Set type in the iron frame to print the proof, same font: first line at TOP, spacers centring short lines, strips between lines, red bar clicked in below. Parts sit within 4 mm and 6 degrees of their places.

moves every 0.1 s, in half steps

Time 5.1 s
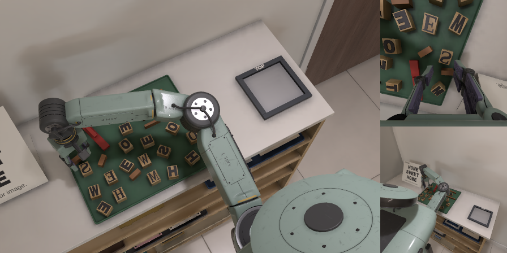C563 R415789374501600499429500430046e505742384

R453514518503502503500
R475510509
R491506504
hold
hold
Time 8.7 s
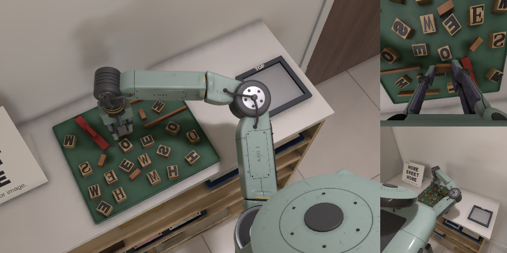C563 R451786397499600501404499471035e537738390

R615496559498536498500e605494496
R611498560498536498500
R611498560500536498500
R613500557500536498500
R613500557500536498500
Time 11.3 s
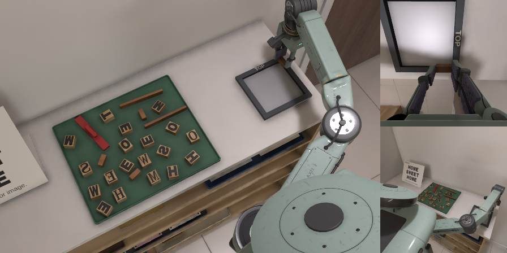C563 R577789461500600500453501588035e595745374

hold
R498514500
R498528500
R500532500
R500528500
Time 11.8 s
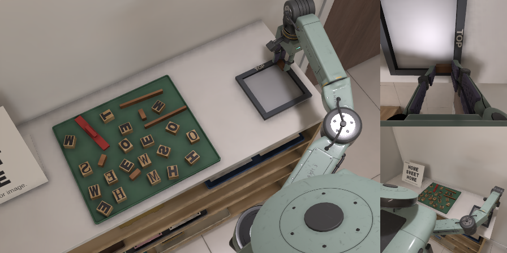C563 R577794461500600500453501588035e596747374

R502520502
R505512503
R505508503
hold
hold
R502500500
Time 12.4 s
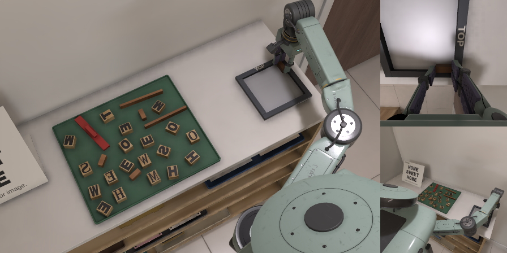C563 R578797461500600500453500588035e597749374

hold
hold
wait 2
R500500500500500500511
hold
hold
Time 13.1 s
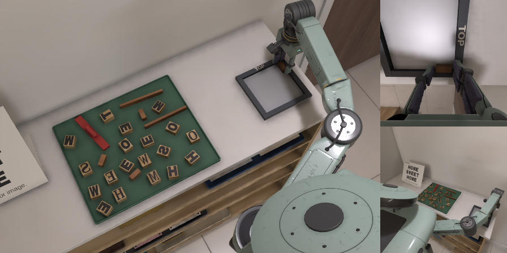C563 R578797461500600500453500588046e597749374

hold
R500492500
R500478500
R495470497
R490476490
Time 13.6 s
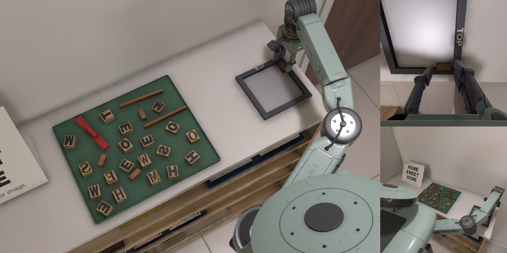C563 R578792461500600500453500588046e596747374

R474484473500502500500
R452484447500506500500
R431484427500508500500
R420486415500508502500e528470459
R413490408498508502500
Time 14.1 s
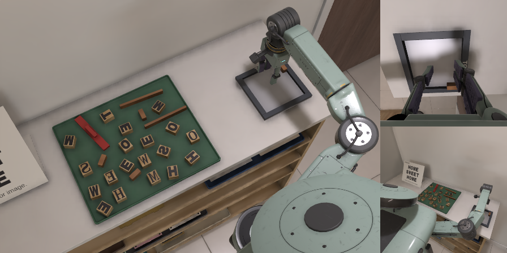C563 R561789444500600501458499591046e603741366

R412492406498510500500
R410494407498510500500
R410496405498510502500e509502492
R412498406498510502500e504510501
R413500408498510502500
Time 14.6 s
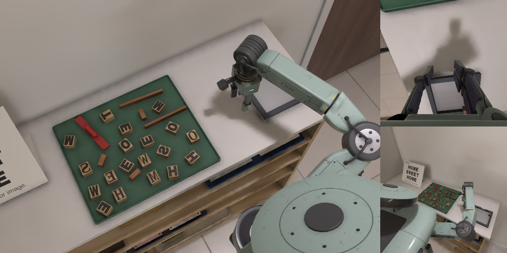C563 R539788421501600501466499594046e606738360

R410502407496508501500e487502517
R411502409498508500500e481508527
R408504407498510502500e473498526
R410504407498510502500e465508538
R410504405498508500500e457506546
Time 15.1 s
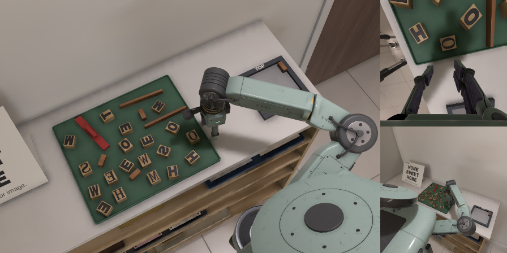C563 R512788393501600501475499597046e600738367

R410506407498508500500e444504551
R413506408498510502500e434506553
R413504410498510502500e424506555
R424504422498508500500e423508551
R437504436498506500500
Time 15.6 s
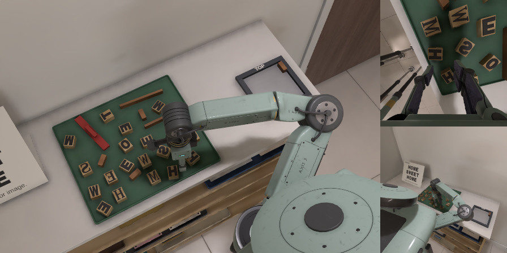C563 R490790371501600501483499598046e581738381

R458504456
R479504478498502502500
R490502490
hold
hold
hold
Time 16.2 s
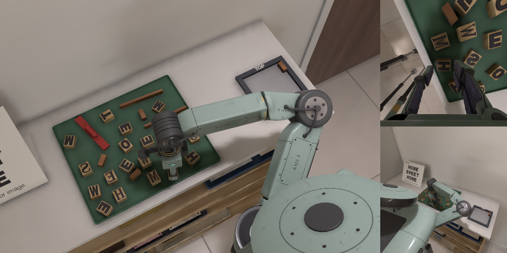C563 R486791366500600500484500599046e574736383

R500512502500502500500
R500524500
R498526500
R498522500
R500518500
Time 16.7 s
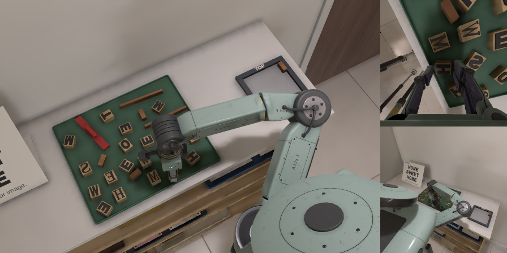C563 R485796366500600500485500599046e574738384

R502512500
R500506500
hold
hold
hold
R500500500500502500460
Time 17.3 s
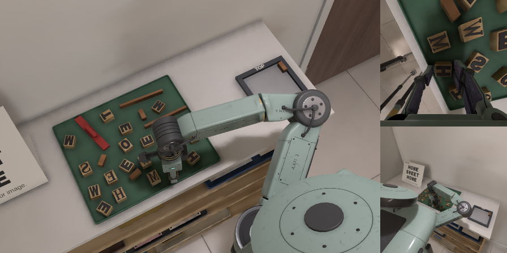C563 R485797366500600500485500599046e574739384

R500500500500502500460
R500500500500500500460
R500500500500500500460
R500500500500500500464
hold
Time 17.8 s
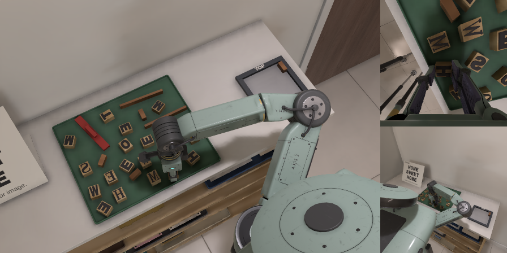C563 R485797366500600500486500599035e574738384

hold
hold
R500494500
R500484500
R500474500
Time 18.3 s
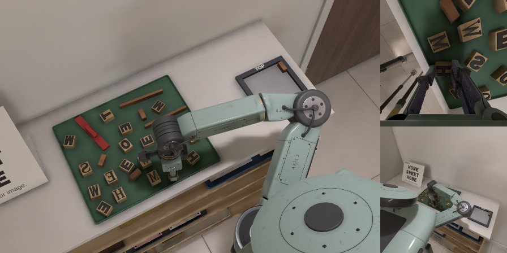C563 R485796366500600500486500599035e574738384

R500466500e498500500
R505468503e501510504
R511476512
R528482533500496500500
R554486558500492500500
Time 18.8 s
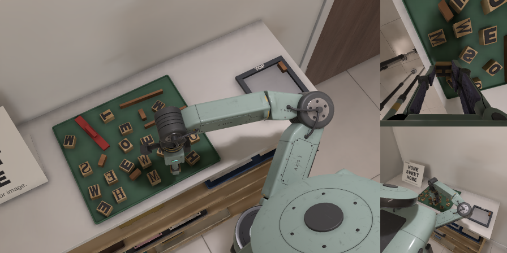C563 R488788369500600500484500599035e577739383

R573486580500492500500
R586488594500490500500e578528465
R589492597500490498500e574510455
R591494599502490498500e565494449
R591496601502490498500e552502458
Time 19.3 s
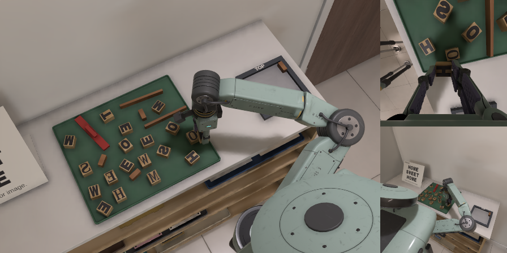C563 R511786394499600499475501597035e597745373

R589498599502490500500e540490459
R589502599502490500500e531488465
R591502601502490500500e522502479
R591506601502488500500
R589508599502488498500e505496493
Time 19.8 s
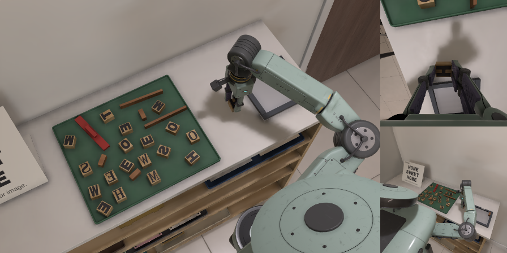C563 R536786420499600499466500594035e605747366

R589506599502490498500e497486497
R590504601504490499500e491498508
R587508600504490499500
R587510598503490497500
R576508588503490497500
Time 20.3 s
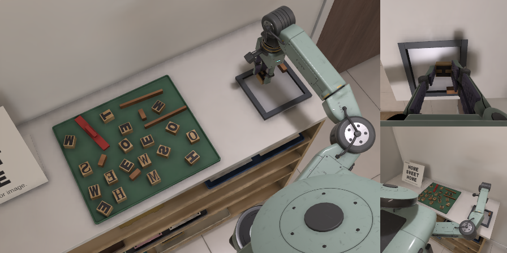C563 R561788447499600499457501590035e602747369

R562506570502492498500
R544504552
R523504530504498499500
R507502513504498499500
hold
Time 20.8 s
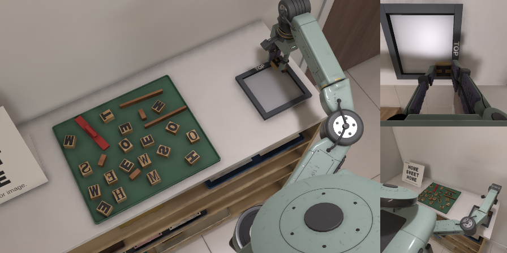C563 R572789458500600500453500589035e597749374

R498500502
hold
hold
R498514500
R498528500
